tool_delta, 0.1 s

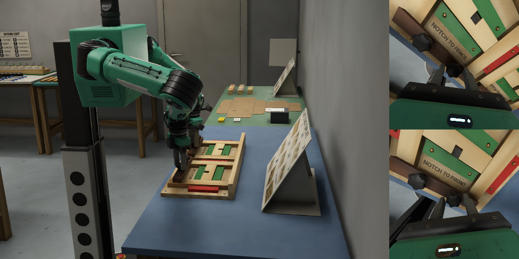R -77 600 1542, 1 100 1, 49 0 -87, 46. L -25 599 1814, 0 100 0, 42 0 -91, 46. Base. Camera 681, -1 29 96, 100 3 0

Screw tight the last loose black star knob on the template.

R500500501499500465476 L500500500500500464476 B500500500
